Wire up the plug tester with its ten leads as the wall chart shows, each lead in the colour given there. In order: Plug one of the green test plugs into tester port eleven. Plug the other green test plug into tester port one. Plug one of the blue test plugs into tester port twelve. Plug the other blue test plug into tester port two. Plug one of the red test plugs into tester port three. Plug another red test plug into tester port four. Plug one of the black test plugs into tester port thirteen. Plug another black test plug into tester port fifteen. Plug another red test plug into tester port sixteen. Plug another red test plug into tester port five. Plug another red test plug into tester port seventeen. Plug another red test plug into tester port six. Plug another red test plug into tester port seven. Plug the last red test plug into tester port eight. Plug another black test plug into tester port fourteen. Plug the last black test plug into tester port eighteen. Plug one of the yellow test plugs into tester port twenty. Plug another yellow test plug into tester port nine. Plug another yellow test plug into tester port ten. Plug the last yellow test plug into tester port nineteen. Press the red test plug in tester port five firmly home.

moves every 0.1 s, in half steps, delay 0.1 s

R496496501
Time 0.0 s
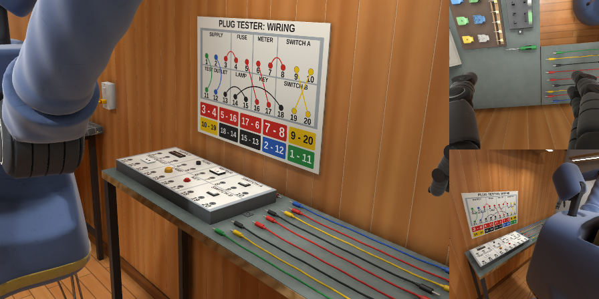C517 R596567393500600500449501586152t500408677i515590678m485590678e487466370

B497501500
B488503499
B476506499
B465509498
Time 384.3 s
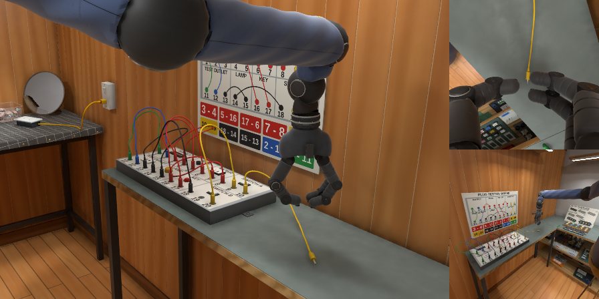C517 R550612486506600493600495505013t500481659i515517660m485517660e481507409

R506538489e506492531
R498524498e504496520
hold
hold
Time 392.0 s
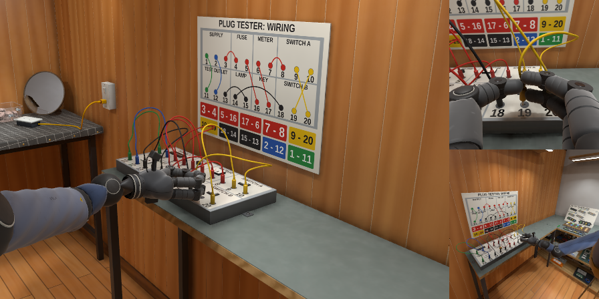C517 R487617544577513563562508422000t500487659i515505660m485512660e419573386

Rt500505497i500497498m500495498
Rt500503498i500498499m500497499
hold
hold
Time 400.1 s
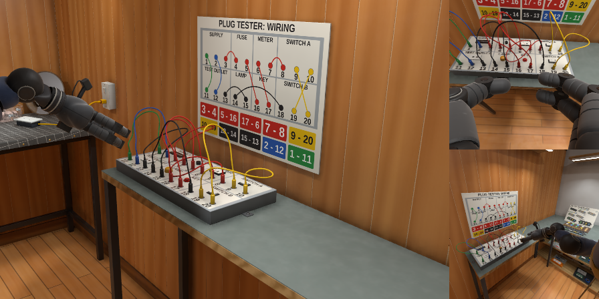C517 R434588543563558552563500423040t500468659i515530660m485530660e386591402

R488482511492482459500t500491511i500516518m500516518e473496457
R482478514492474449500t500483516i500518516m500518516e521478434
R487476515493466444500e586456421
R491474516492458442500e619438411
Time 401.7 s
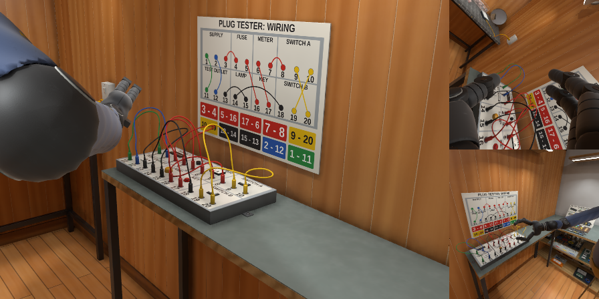C517 R434571561474514596552419526079t500448677i515550678m485550678e456531371

R535486544464452483500e559470580
R540484547458464472500e561472598
R540482547456472462500e559474612
R538484545462476453500e562460616
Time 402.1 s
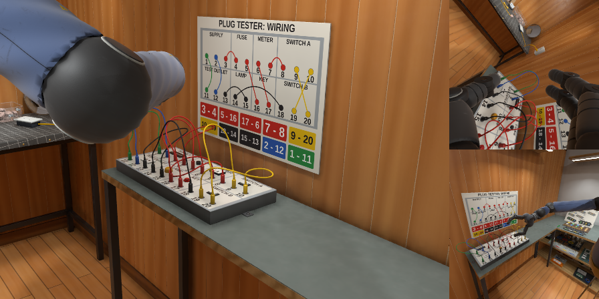C517 R442569570459545580526422557079t500448677i515550678m485550678e467527389

R535486544467478447500
R540488545474476440500
R547488550481470428500
R551492551489460427500
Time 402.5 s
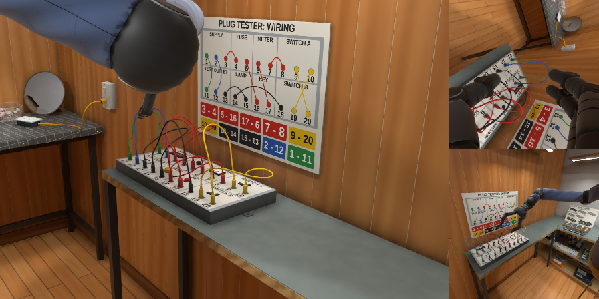C517 R450568578470569566486428568079t500448677i515550678m485550678e479513413

R553492551494448438500
R555496548493440455500
R556498546489434467500e525414625
R556500544482434473500e518400641
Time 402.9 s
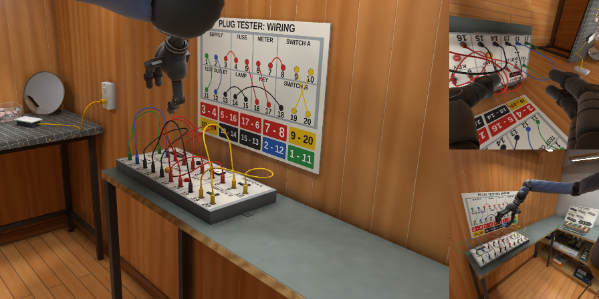C517 R464569589470582548432446550079t500448677i515550678m485550678e486497436

R553500542480438471500
R551500541481442467500
R550502537483446465500
R549504533482450463500e476404633
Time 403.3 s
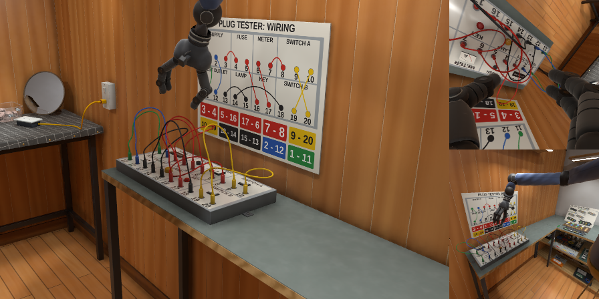C517 R474570595473592527409466524079t500448677i515550678m485550678e486477464

R547506529484454460500e471398620
R547506529487458458500e468412602
R544510526489464457500
R542508524489470457500
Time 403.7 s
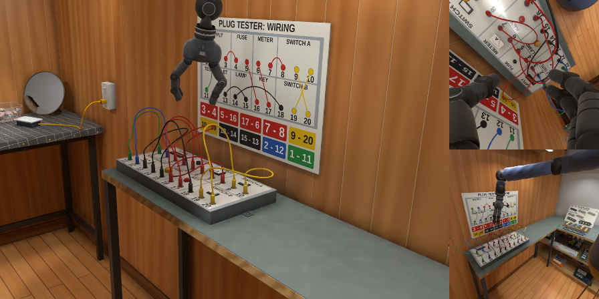C517 R485571601493599512400493496079t500448677i515550678m485550678e480460485

R537512519490476459500
R535512520492482461500
R530512516493486465500
R523508514494490471500
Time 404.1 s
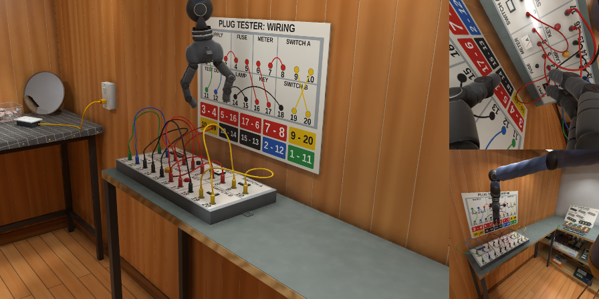C517 R495574605520598506404521479079t500448677i515550678m485550678e475454496

R509504506496496482500
hold
hold
hold
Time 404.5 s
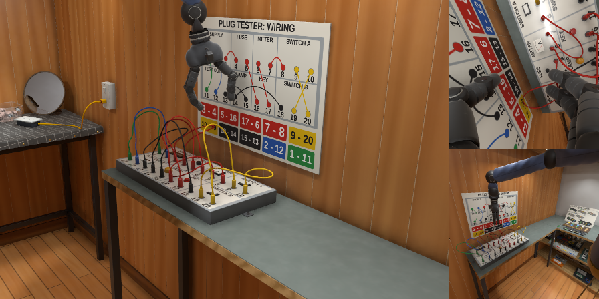C517 R496574605525597505406525478079t500448677i515550678m485550678e473454499

hold
hold
R495500503
hold
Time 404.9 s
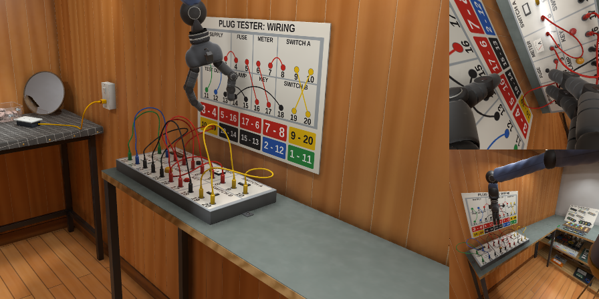C517 R496574606525597505406525478079t500448677i515550678m485550678e473454499

hold
hold
R498510498500500502500
R500524500499498506500
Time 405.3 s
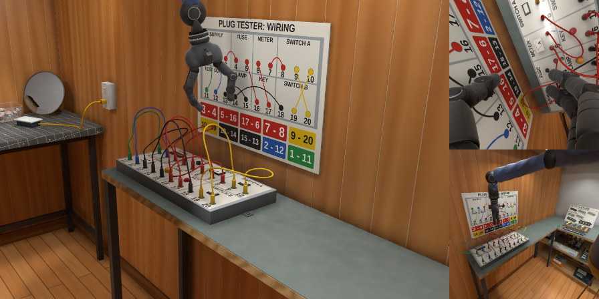C517 R496575606524597505406525478079t500448677i515550678m485550678e473455499

R502544500498498509500
R502556502496500511500
R502564502496500513500
R502566500498500513500
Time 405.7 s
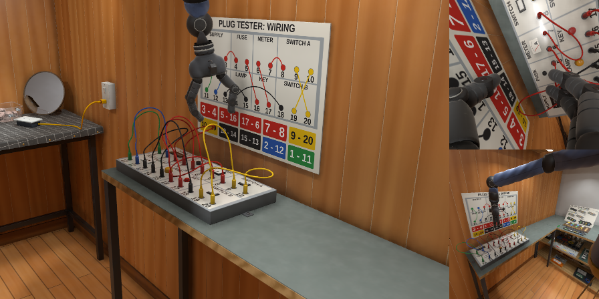C517 R497587605516599503404516477079t500448677i515550678m485550678e471463502

R500562500498500511500
R500560498498500509500
R498556500499500506500
R498554500499500504500
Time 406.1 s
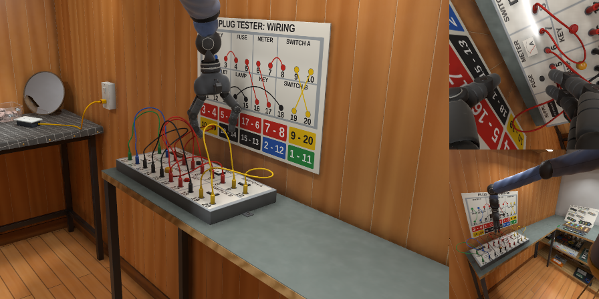C517 R497601605509600501403509477079t500448677i515550678m485550678e468473505

R494550501499500504500
R496546501501500504500
R496540499501500504500
R496530499
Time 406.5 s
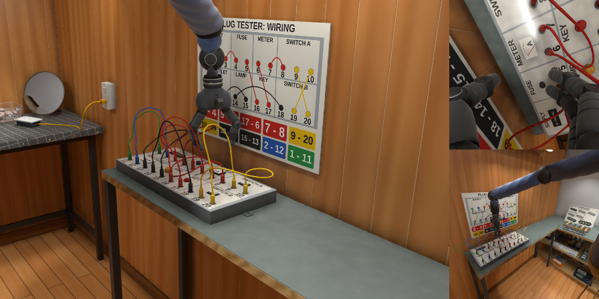C517 R497611605505600501403505477079t500448677i515550678m485550678e465481508

R496516499
R496504499500500500500
Rm500501500
hold
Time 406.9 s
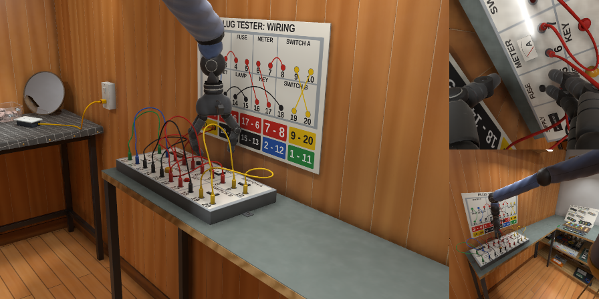C517 R497613605504600501403504477079t500448677i515550678m485550678e464483509

R498498500
hold
hold
hold
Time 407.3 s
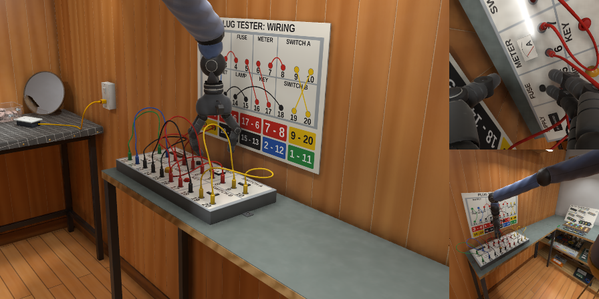C517 R497613605504600501403504477079t500448677i515550678m485551678e464483509

hold
R498506498
R496514499498500500500
R494520499498500502500
